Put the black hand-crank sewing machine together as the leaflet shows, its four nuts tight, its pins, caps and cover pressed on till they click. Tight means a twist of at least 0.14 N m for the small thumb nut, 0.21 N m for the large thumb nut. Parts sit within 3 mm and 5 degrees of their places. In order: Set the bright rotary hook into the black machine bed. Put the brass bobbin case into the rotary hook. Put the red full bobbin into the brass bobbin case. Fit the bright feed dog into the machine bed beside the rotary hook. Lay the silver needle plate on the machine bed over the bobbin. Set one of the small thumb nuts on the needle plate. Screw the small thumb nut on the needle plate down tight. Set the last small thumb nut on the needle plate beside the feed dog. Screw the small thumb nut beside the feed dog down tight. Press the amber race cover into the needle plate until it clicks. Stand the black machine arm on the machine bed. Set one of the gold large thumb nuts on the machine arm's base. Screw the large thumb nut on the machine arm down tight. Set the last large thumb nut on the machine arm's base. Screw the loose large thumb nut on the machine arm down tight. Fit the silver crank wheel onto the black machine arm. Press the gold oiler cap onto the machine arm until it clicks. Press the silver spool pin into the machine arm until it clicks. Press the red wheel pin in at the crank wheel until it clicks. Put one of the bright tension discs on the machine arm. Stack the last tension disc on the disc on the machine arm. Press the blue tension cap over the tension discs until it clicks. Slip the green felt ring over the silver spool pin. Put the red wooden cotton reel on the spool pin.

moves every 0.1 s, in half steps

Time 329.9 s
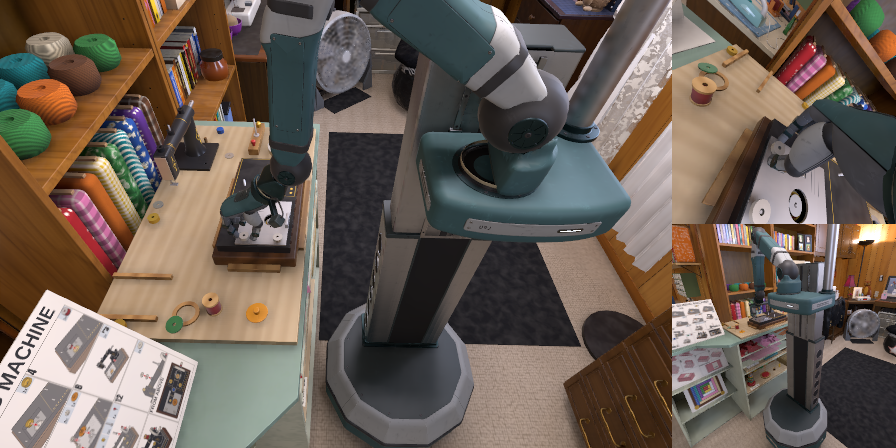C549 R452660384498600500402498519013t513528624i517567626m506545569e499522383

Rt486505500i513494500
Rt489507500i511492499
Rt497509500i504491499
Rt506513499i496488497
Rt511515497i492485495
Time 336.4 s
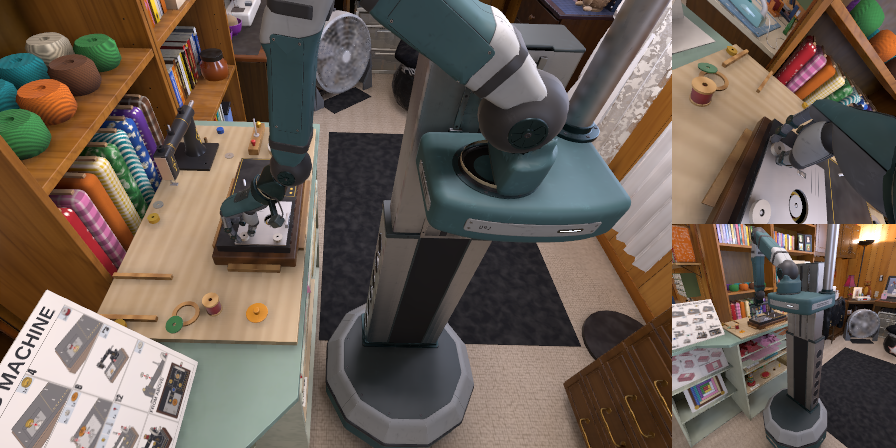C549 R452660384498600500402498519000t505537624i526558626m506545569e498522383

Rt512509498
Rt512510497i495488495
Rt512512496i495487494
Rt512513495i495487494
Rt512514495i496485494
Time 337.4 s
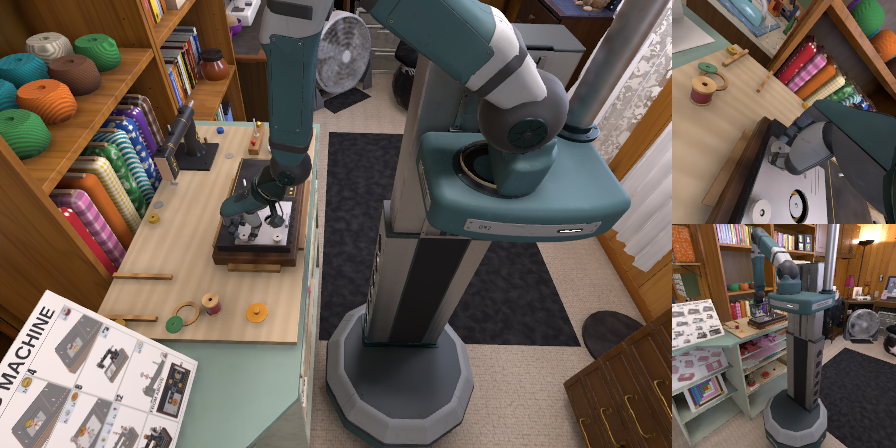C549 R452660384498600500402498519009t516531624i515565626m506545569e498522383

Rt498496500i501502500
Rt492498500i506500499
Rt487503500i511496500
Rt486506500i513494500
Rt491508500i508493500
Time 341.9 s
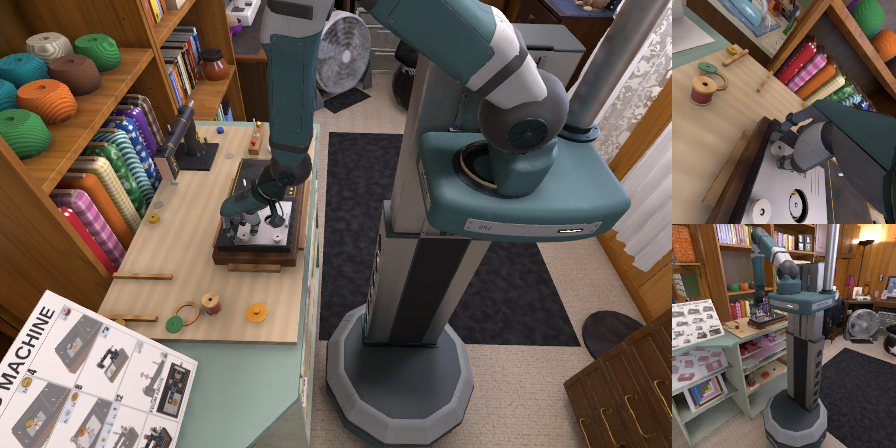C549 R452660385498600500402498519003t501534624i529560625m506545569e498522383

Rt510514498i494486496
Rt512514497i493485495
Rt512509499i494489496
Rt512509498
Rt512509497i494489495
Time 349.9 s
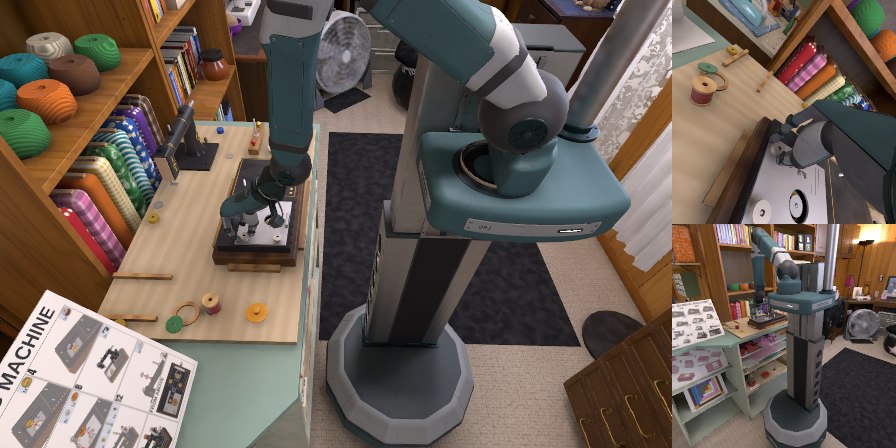C549 R452660384498600500402498519000t504537624i527558626m506545569e498522383

Ri495489496
Rt512510497i495489495
Rt512510496i494488494
R505504520t512512495
Rt513513495i495487494
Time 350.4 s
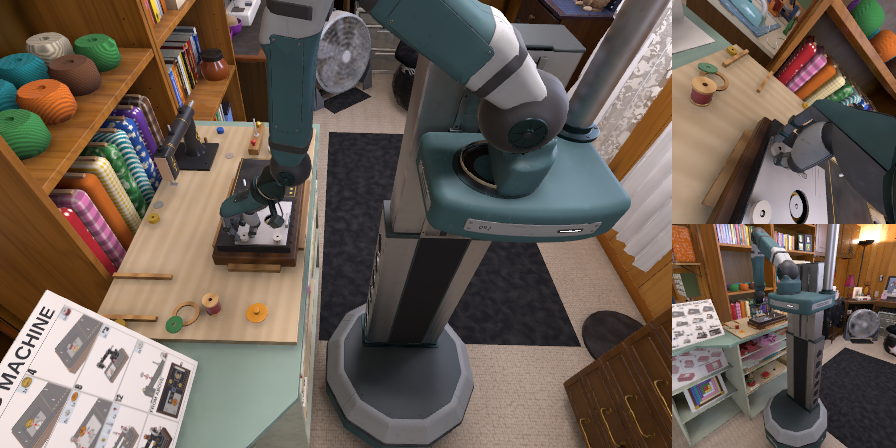C549 R452661384498600500402498519004t508534624i522561626m506545569e498522383

Ri496486494
Rt511515495
hold
Rt504499500i498500500
Rt503496500i498503500
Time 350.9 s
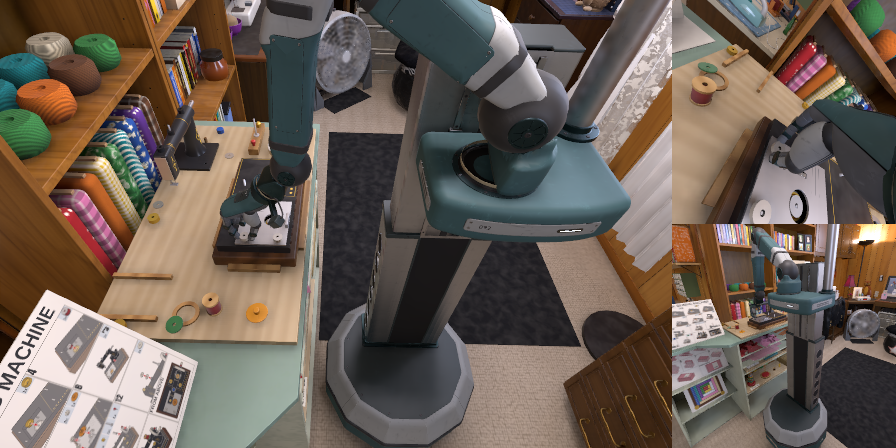C549 R452661384498600500402498519006t515533624i517563626m506545569e498522383

Rt502495500i498504500
Rt497496499i501502499
Rt491499500i507500500
Rt486503500i512496500
Rt487506500i513493500
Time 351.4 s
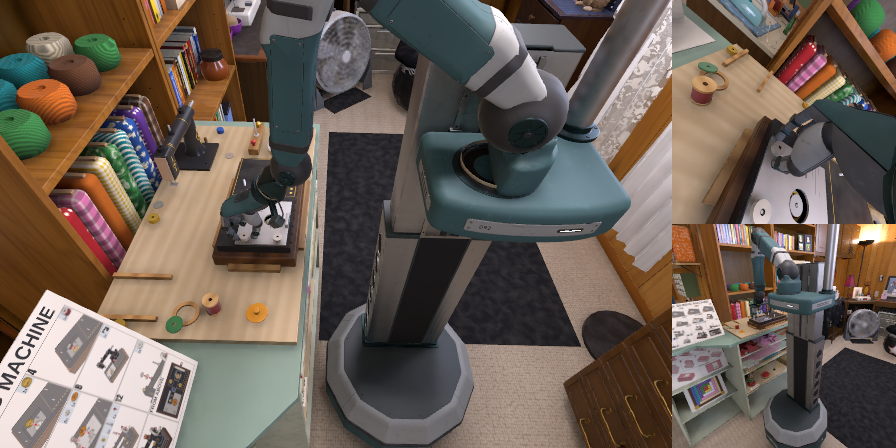C549 R452661384498600500402498519012t509528624i522566626m506545569e498522383

Rt493508499i507492499
Rt502511499i499489498
Rt510514498i494486496
Rt511514497i493485495
Rt512509499i494489496
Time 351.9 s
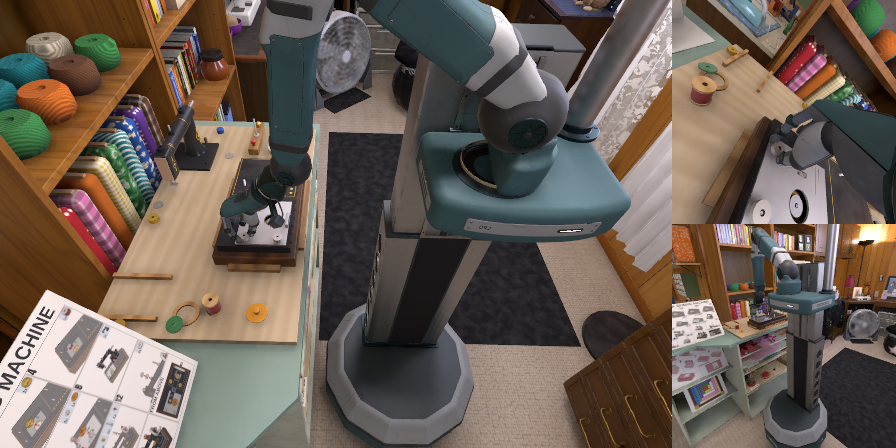C549 R452661384498600500402498519000t504538624i527557625m506545569e498522383

Rt512509498
Rt512509497i494489495
Rt513511496
Ri495487494
Rt512513495i495486494
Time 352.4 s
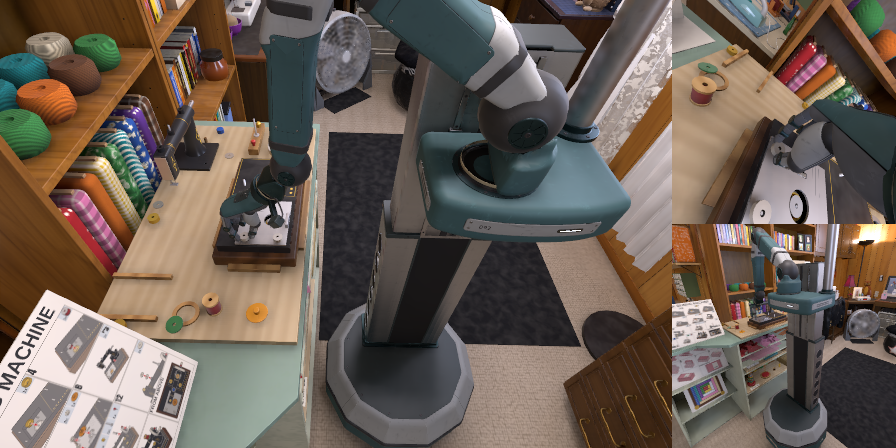C549 R452661384498600500402498519003t508534624i522561626m506545569e498522383

Rt512514495
hold
Ri500484495
Rt502497500i499501500
Rt501495500i499504500
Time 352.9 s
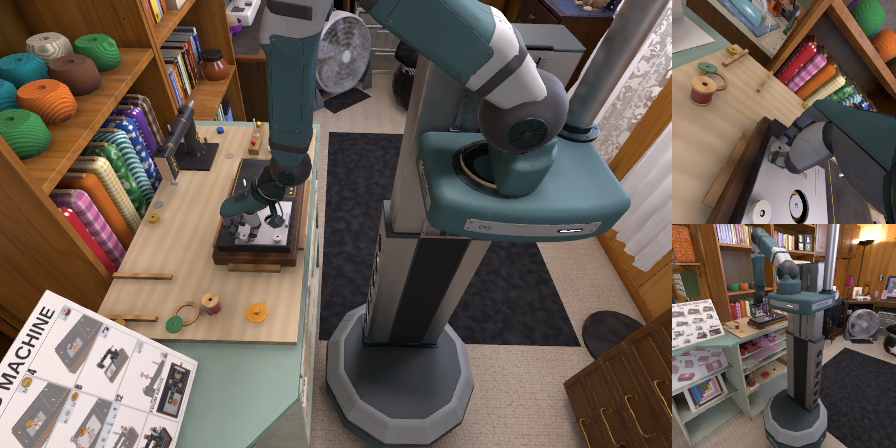C549 R452661384498600500402498519008t516531624i515564626m506545569e498522383

Rt498495500
Rt493497500i505501500
Rt488502500i511497500
Rt486506500i514494500
Rt490508499i510493499
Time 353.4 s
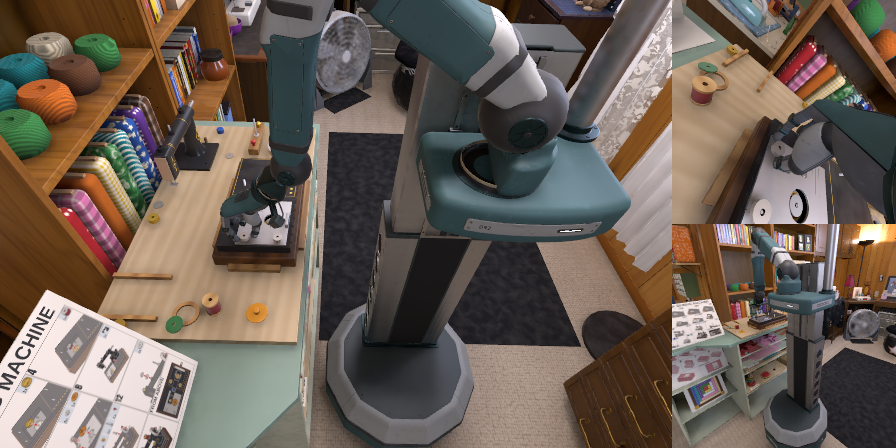C549 R452661384498600500402498519008t504531624i527563626m506545569e498522383

Rt498510499i502491498
Rt507513498i495487496
Rt512514497i493485495
Rt513509499i494489497
Ri494489496
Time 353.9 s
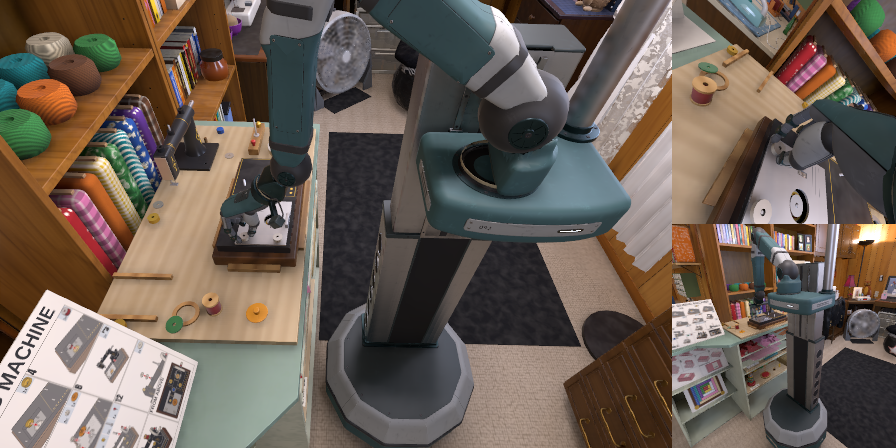C549 R452661384498600500402498519000t505537624i527558626m506545569e498522383

Rt512509498
Rt512511497i494488495
Rt512512495i495487494
Rt511514494i495487494
Rt510515494i496485494
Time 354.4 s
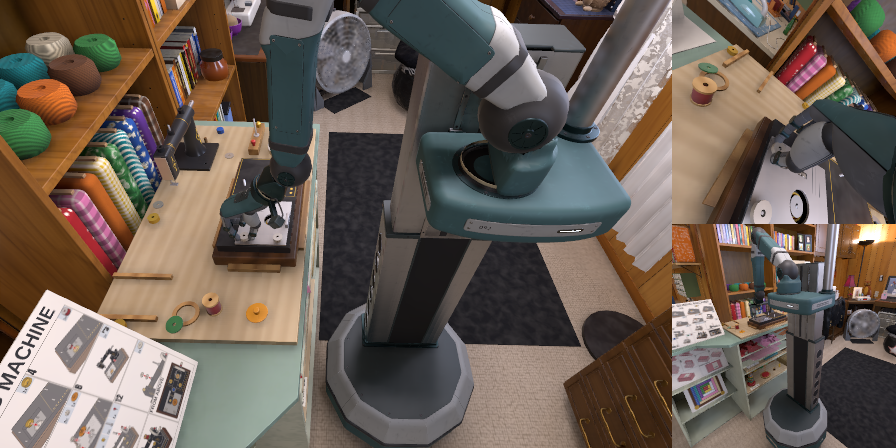C549 R452661384498600500402498519005t513533624i520562626m506545569e498522383

hold
hold
Rt499498500i498501500
Rt498495500i499504500
Rt497494500i499504500
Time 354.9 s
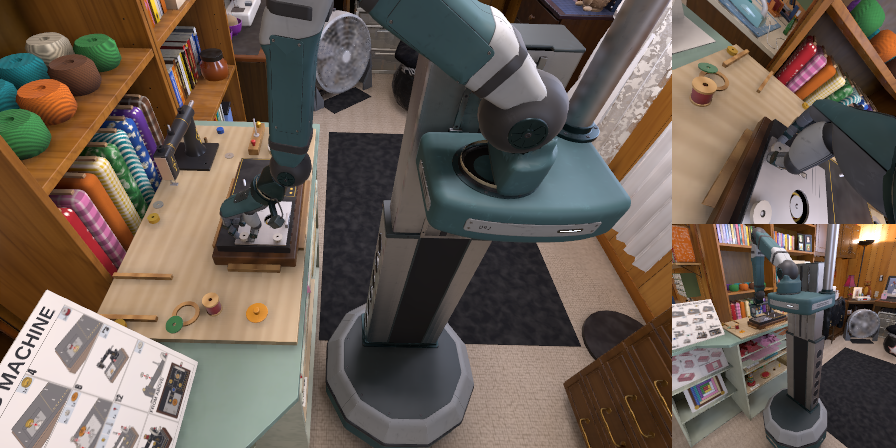C549 R452661384498600500402498519010t518530624i515565626m506545569e498522383

Rt494496499i503502499
Rt489500500i508499500
Rt486505500i513495500
Rt487507500i512494500
Rt495509499i506492499
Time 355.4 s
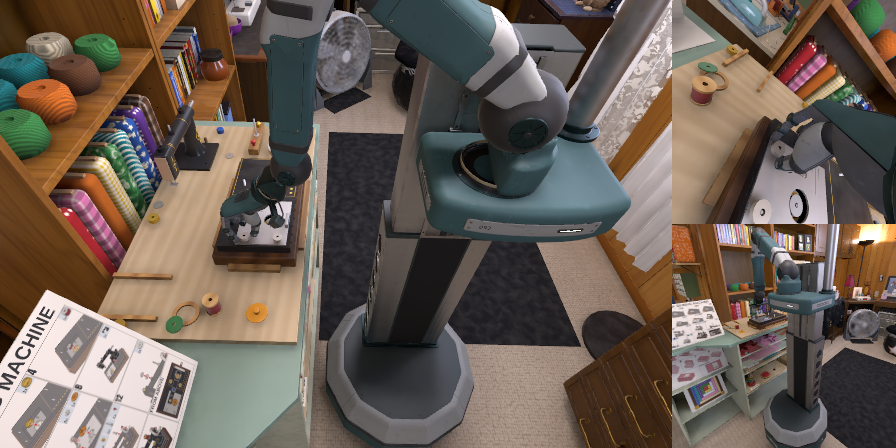C549 R452661384498600500402498519006t502532624i529561626m506545569e498522383

Rt504512499i497489498
Rt511515498i493485496
Rt513510499i493488496
Ri495489496
Rt513509498i495489496
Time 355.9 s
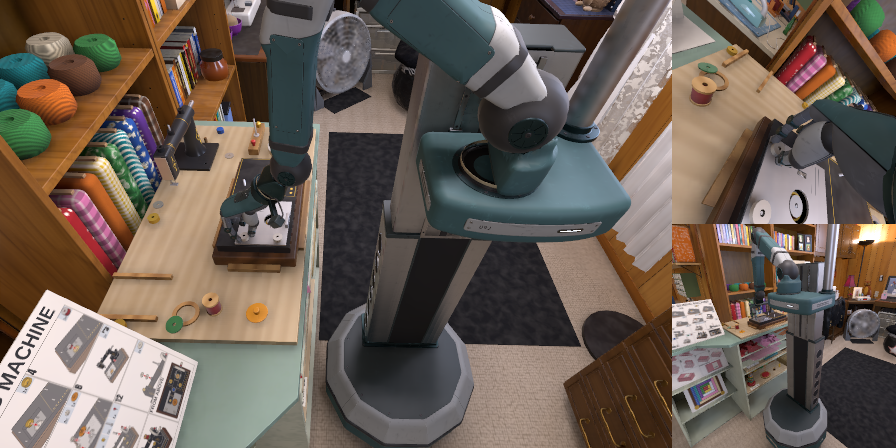C549 R452660384498600500402498519000t505536625i526558626m506545569e498522383

Rt512511497i495489495
Rt512512495
Rt512513495i495487494
Rt511514494i495486494
Ri496485494
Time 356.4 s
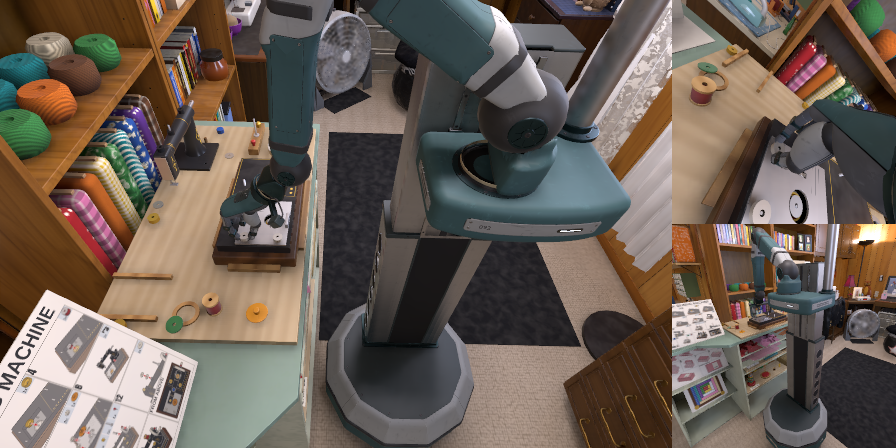C549 R452661385498600500402498519005t513533624i518562626m506545569e498522383

Rt508516494
Rt502499500i498500500
Rt501496500i499502500
Rt501495500i499504500
Rt499496499i501503499
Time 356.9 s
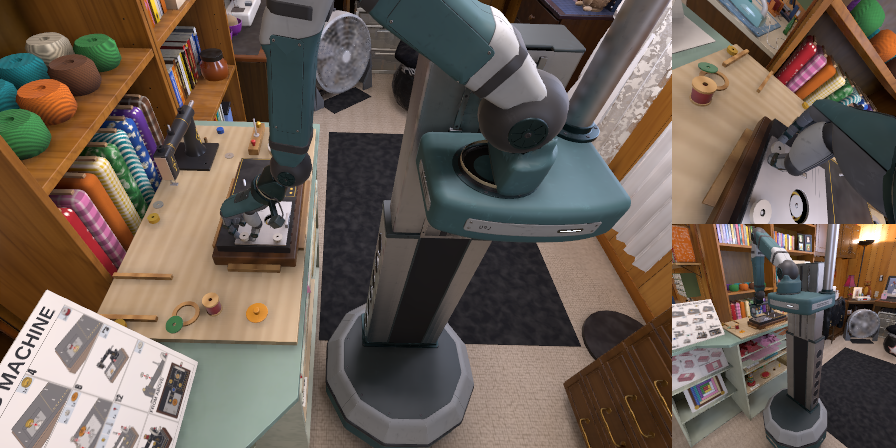C549 R452661384498600500402498519011t516529624i515566626m506545569e498522383

Rt493498500i507501500
Rt487503500i512497500
Rt485506500i513494500
Rt491508500i508492499
Rt501511499i501490498
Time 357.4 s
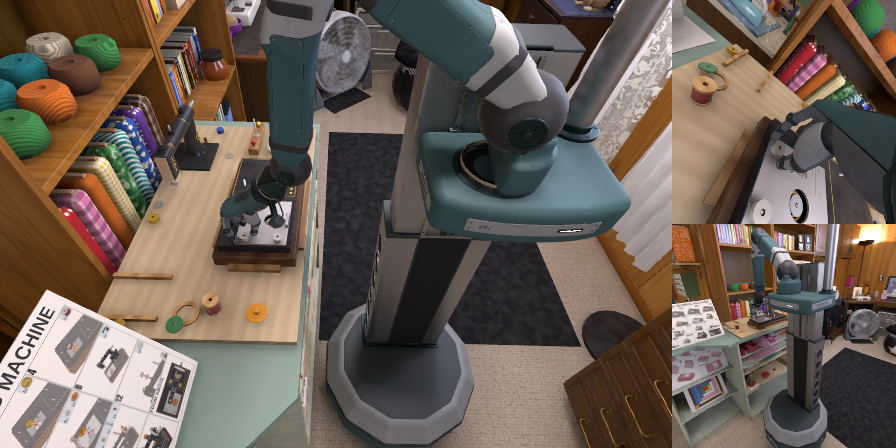C549 R452661384498600500402498519006t501532624i529561625m506545569e498522383

Rt509514498i494486496
Rt512515497i493485495
Rt512508499i494489497
Rt512508498
Rt512509497i494489495
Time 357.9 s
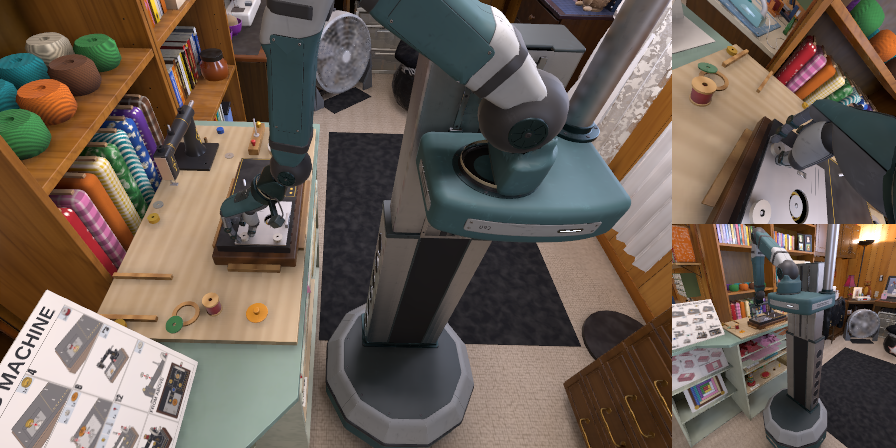C549 R452660384498600500402498519000t506536624i526558626m506545569e498522383

Rt512511496
Rt512512496i494487494
Rt512513495
Rt512514495i496486495
Rt510516494
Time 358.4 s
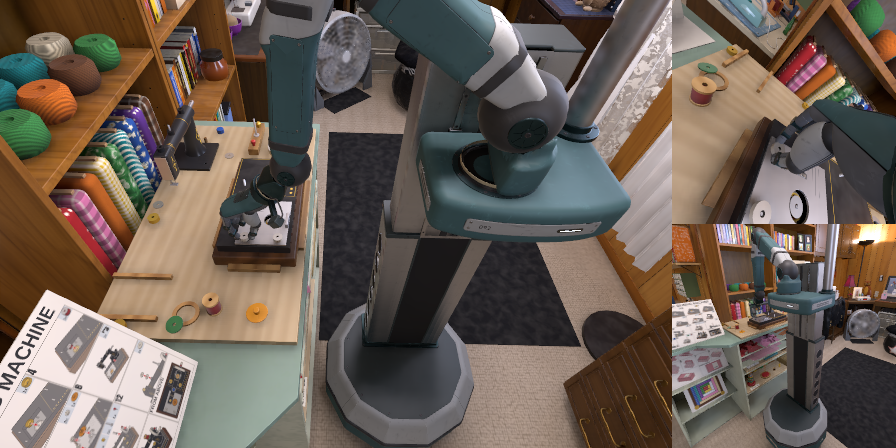C549 R452661384498600500402498519006t513532624i517562626m506545569e498522383

hold
Rt503498500i499501500
Rt501495500i499504500
Rt500495500i499504499
Rt495497500i504502499
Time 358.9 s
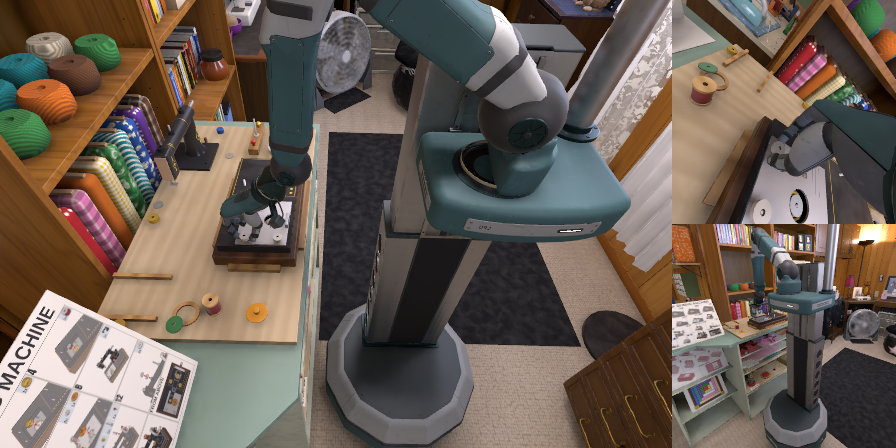C549 R452661384498600500402498519012t516528624i515566626m506545569e498522383

Rt489501500i510498500
Rt485505500i513495500
Rt488507500i510492500
Rt497509500i504491499
Rt506513498i496488497
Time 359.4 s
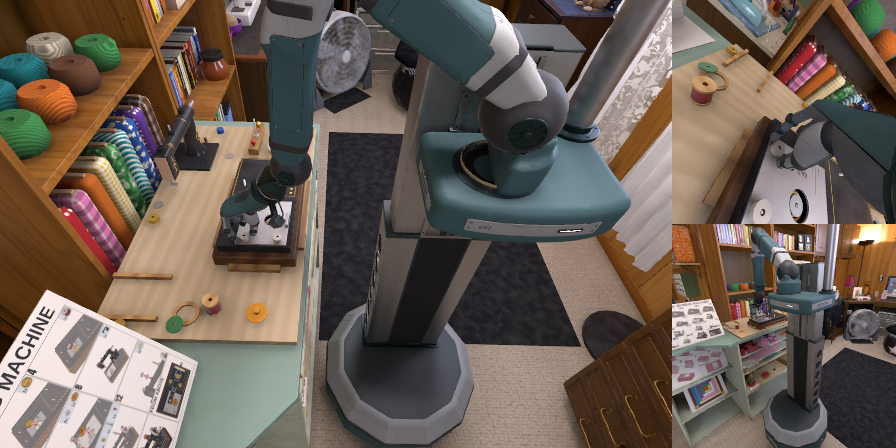C549 R452661384498600500402498519001t502536624i529558625m506545569e498522383

Rt512515497i493485495
Rt513509498i494488496
Ri495489496
Rt512509498i495489496
Rt512510497i494488495
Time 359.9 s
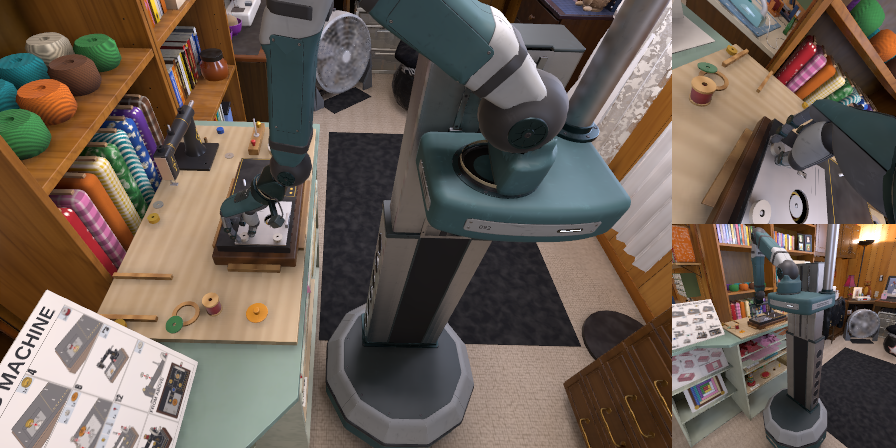C549 R452661384498600500402498519001t506536624i525559626m506545569e498522383

Rt512512496
Rt513513495i495487494
Ri495486494
Rt511515494i496485494
hold
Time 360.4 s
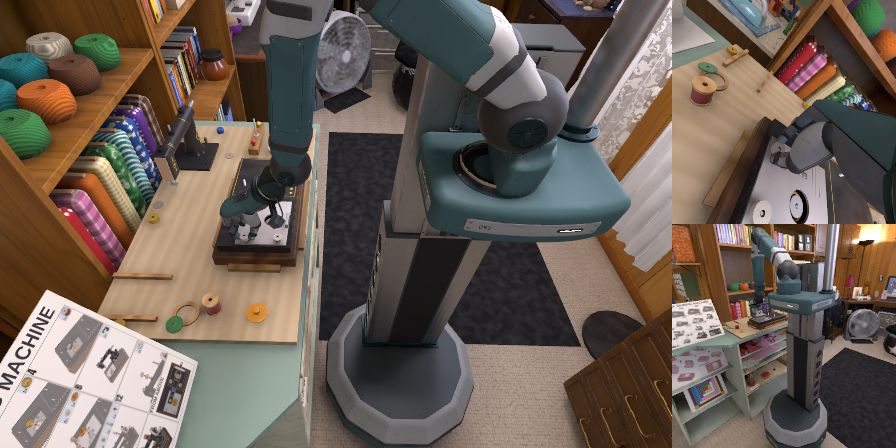C549 R452661384498600500402498519006t513533624i517562626m506545569e498522383

Rt504499500i499500500
Rt502496500i499503500
Rt501495500i499504500
Rt497496499i502502499
Rt491499500i508500500
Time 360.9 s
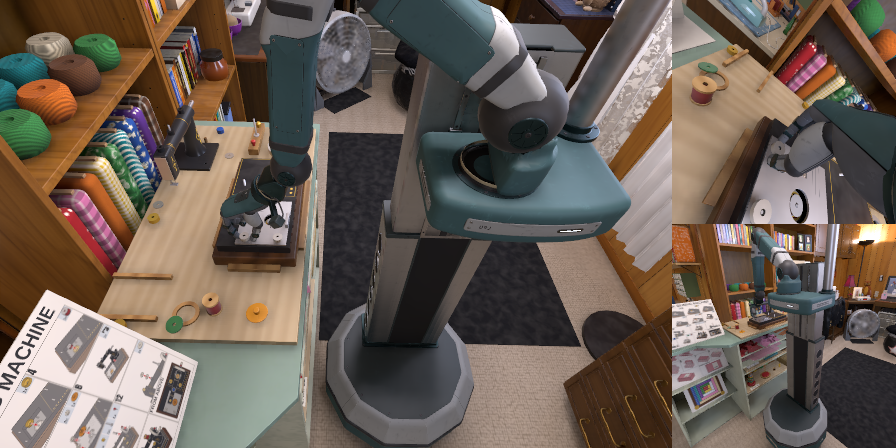C549 R452661384498600500402498519012t516528624i515566626m506545569e498522383

Rt486504500i512496500
Rt486507500i512493500
Rt493508500i507492499
Rt503511499i500489498
Rt510514498i494486496
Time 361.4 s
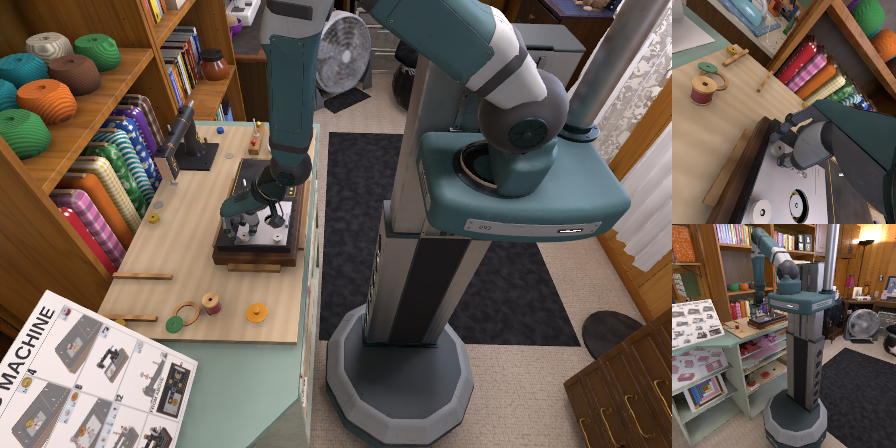C549 R452661384498600500402498519000t503537624i529557625m506545569e498522383

Rt512514497i493485495
Rt512509499i494489496
Rt512509498
Rt513509497i494489495
Rt513511496i494488494
Rt513512495i494487494
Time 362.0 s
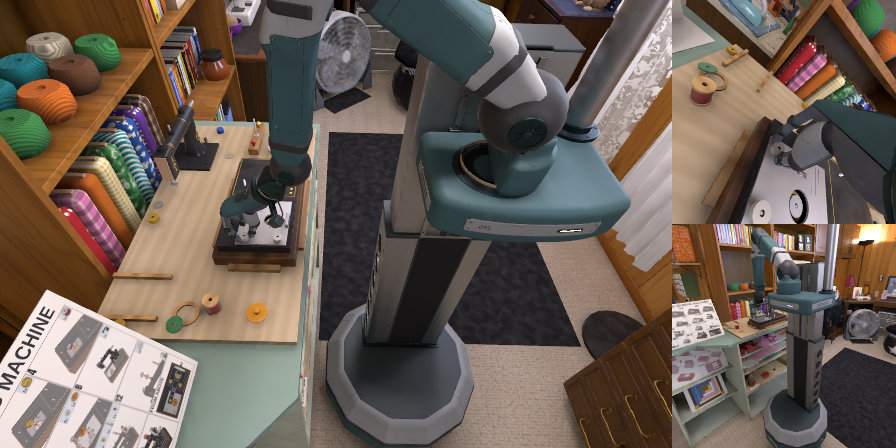C549 R452661384498600500402498519002t507535624i524560626m506545569e498522383

Ri495486494
Rt511515495i496485495
R505502522
hold
Rt503497499i499501499
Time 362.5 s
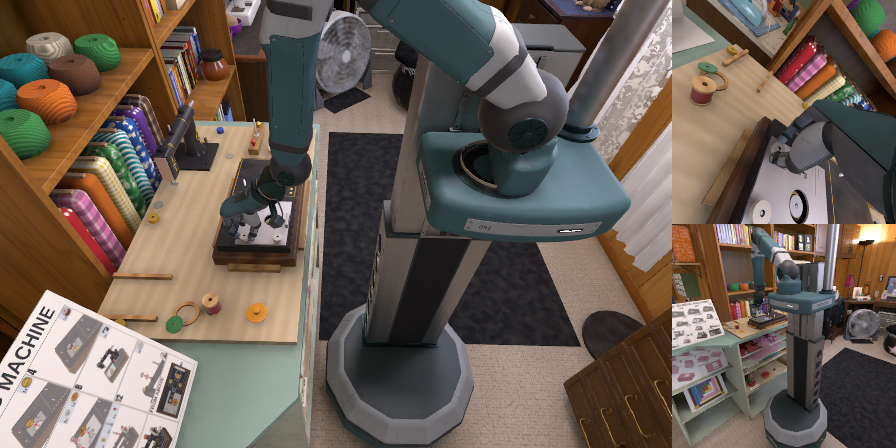C549 R452661384498600500402498519006t515533624i516563626m506545569e498522383

Rt502495499i499504499
Rt500495499
Rt494497500i505501500
Rt488502500i511498500
Rt485506500i513494500
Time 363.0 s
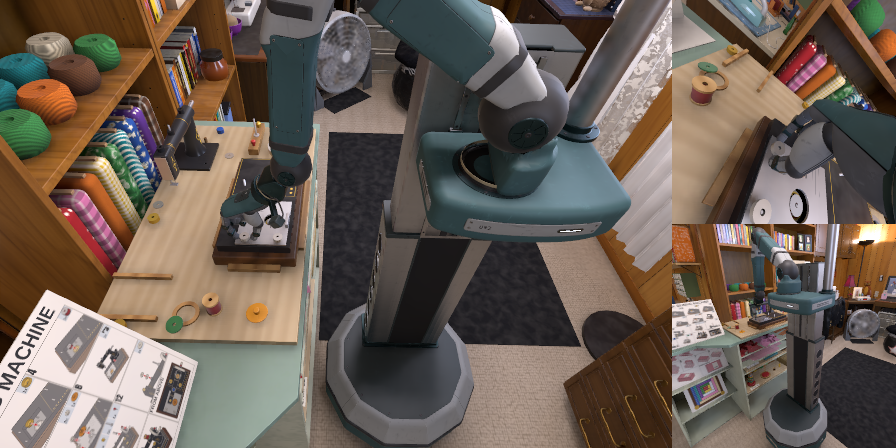C549 R452661385498600500402498519013t513528624i518566625m506545569e498523383

Rt489508500i509493499
Rt499510500i502491499
Rt508513499i496487497
Rt512515498i493485496
Rt513509499i494488497
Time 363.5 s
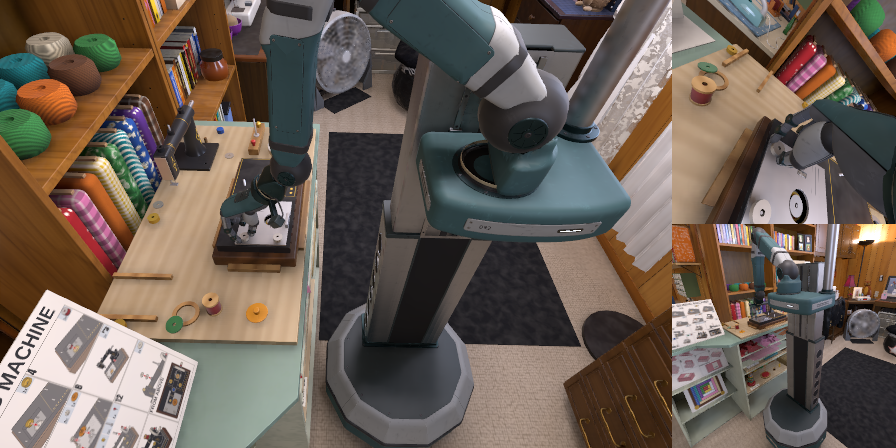C549 R452661385498600500402498519000t504537624i528557625m506545569e498522383

Rt512509498i494489496
hold
Rt512510496i494488494
Rt513511496
Rt513513495i495487494
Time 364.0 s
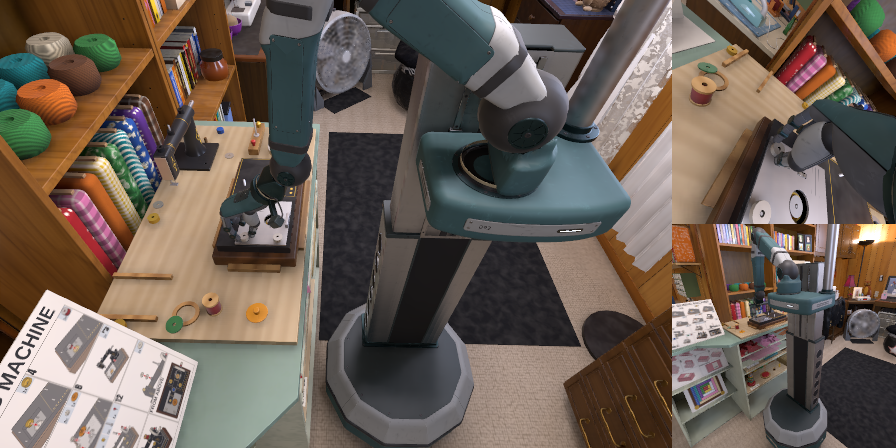C549 R452661384498600500402498519003t507534624i522560626m506545569e498522383

Ri496486494
Rt510515495
hold
Rt502499500i498500500
Rt501495500i499503500
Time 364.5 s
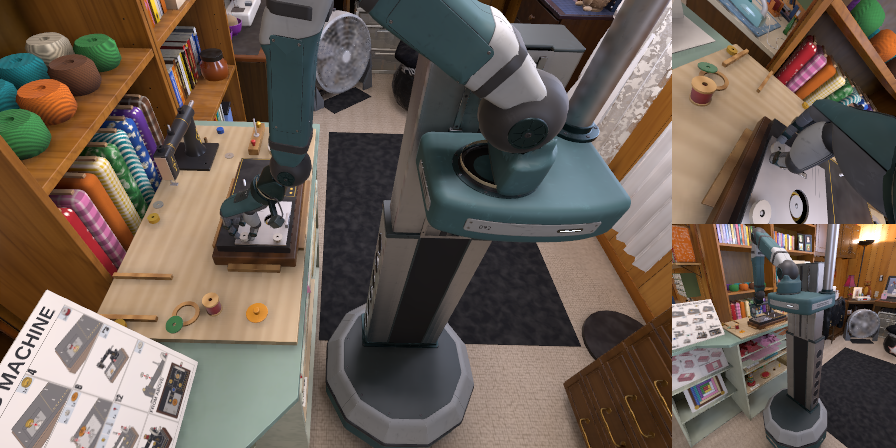C549 R452661385498600500402498519007t514532624i516563626m506545569e498523383

Ri500504500
Rt497497499i504502499
Rt491500499i509499499
Rt487504500i511495500
Rt488506500i510494500
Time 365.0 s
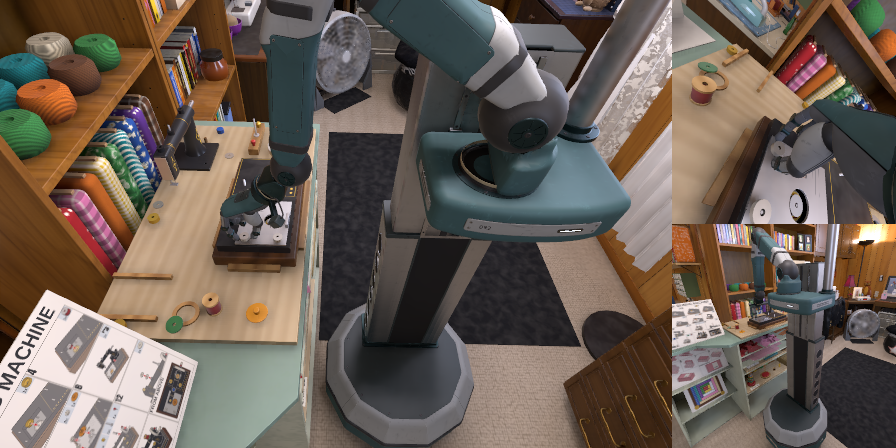C549 R452661385498600500402498519012t509529624i522565625m506545569e498523383

Rt496508500i504492500
Rt505512499i498489498
Rt511515498i493485496
Rt513510499i494488496
hold
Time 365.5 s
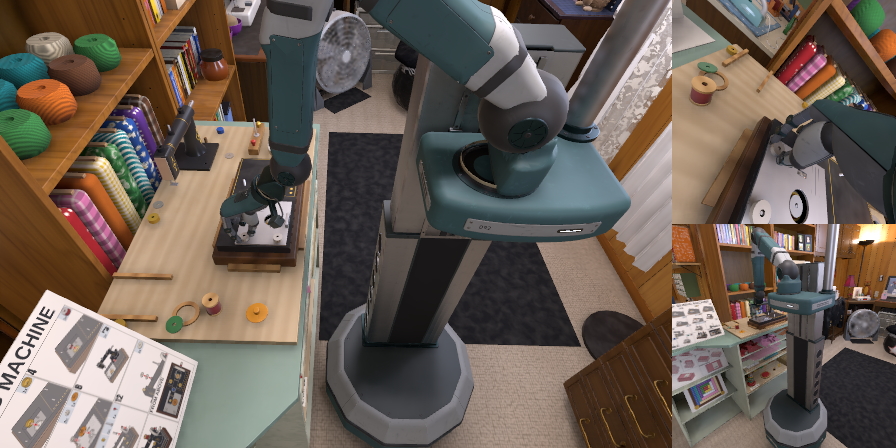C549 R452661385498600500402498519000t504537624i526557626m506545569e498522383

Ri496489496
Rt511509498
Ri495489496
hold
hold
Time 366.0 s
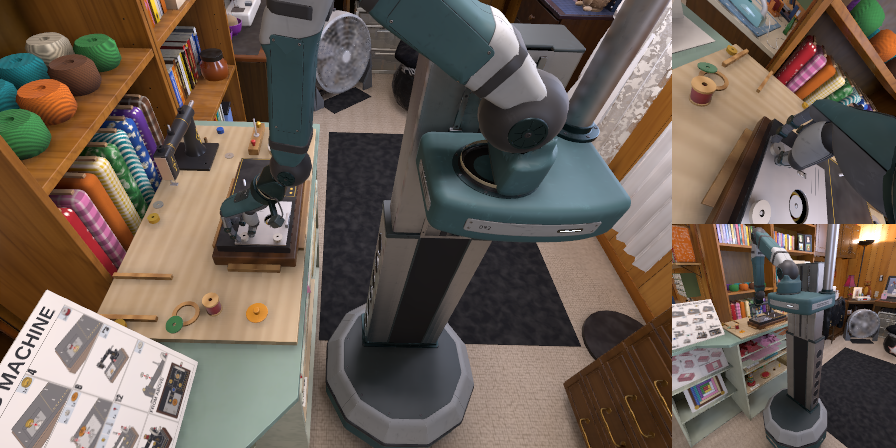C549 R452661385498600500402498519001t506535625i525559626m506545569e498522383

Ri497489495
Rt510511497
Rt508514496i497486494
Rt504508498i499491497
Rt498500499i502499499
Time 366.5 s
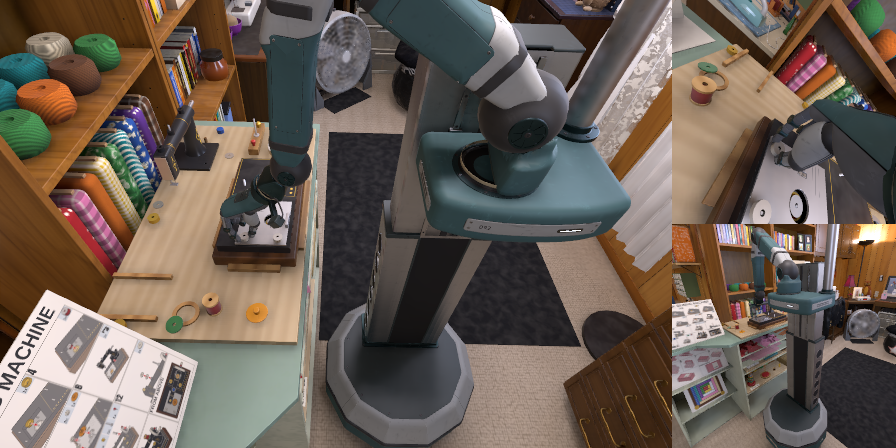C549 R452661384498600500402498519002t506535624i525560626m506545569e498523383

Rt496496500i503503500
Rt498495500i500504500
Rt504494500i496505500
Rt509495500i491505500
Rt511496500i490503500
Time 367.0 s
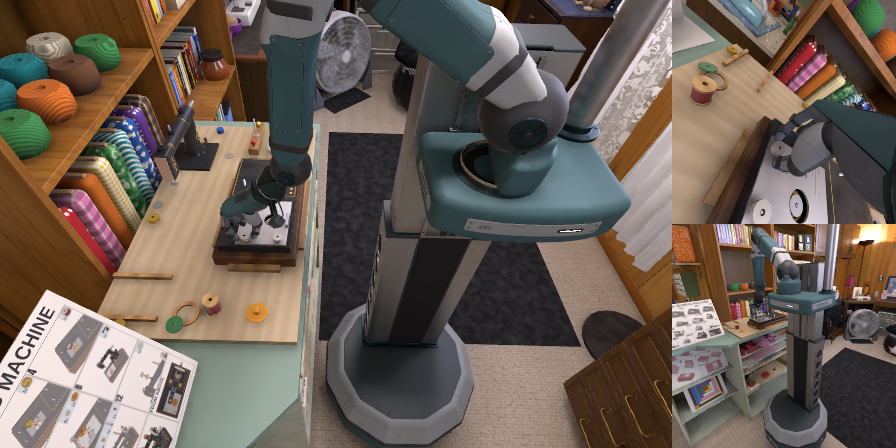C549 R452661385498600500402498519011t509529624i521566626m506545569e498523383

Rt499500500i501500500
Rt502499501i497500500m500499504
Rt503499500i497500499m500499505
Rt505504500
Rt504507500i498496500
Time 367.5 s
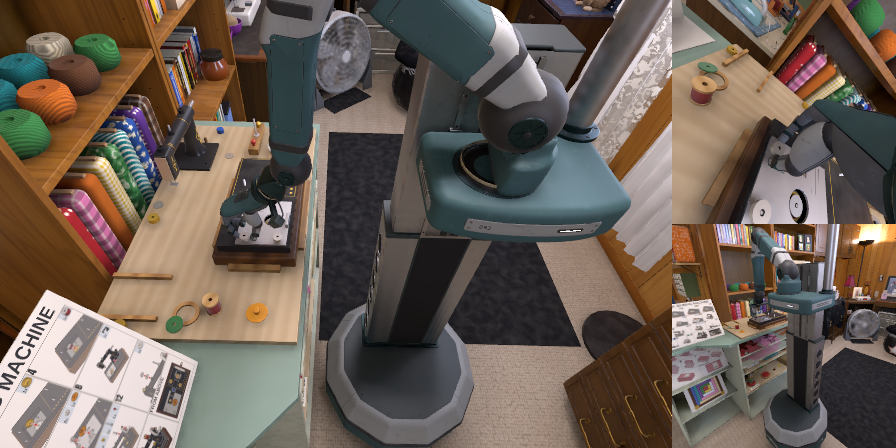C549 R452661385498600500402498519012t514528624i516566625m506543574e498522383

Rt501505500i500497500
Rt501500500i500496500
Rt500504499
Rt501510497i501492498m500500497
Rt501516495i502487496
Rm500500497
Rt501515496i502486496m500500497
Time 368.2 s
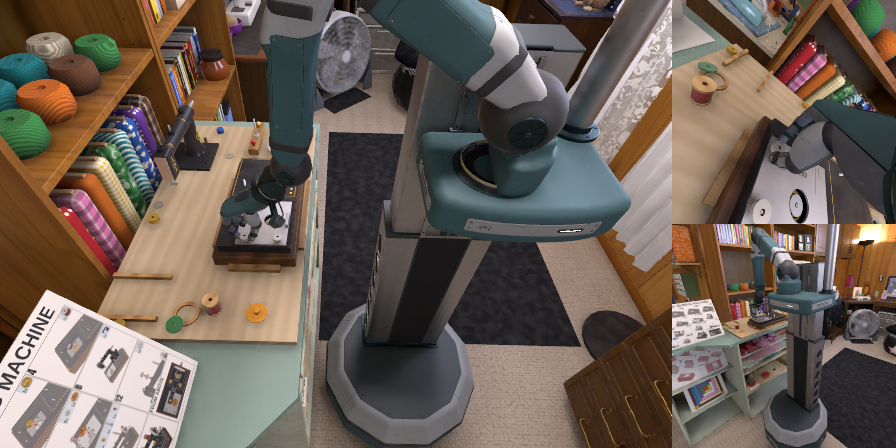C549 R452661385498600500402498519006t515533624i515564625m507544572e498523383

R503502520m500500497
Rm500500497
Rm500500497
hold
Rm500500497
hold
Rm500500497
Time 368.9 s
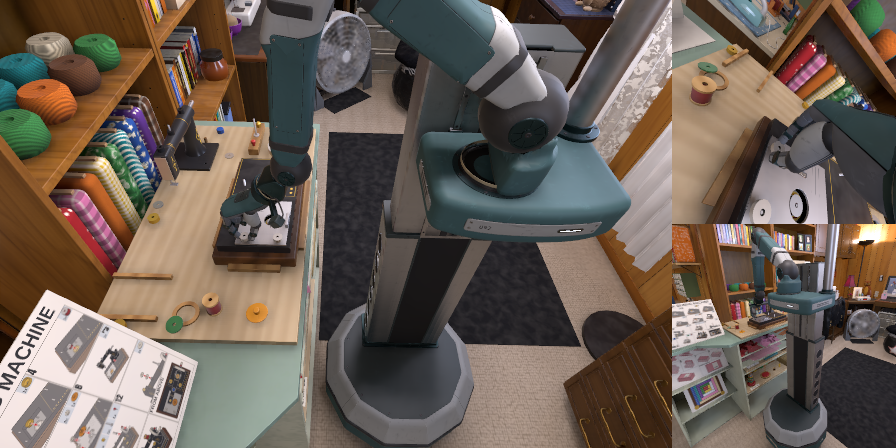C549 R452661385498600500402498519006t515533624i515564625m507544565e498523383

hold
hold
Rm500501499
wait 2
Rt501512497i502489497m500500501
Rt500498500i500502500m500499502
Rt499495500i500505500m500499503
Rt495496500i504504500m500499503
Rt490500500i509500500m500500503
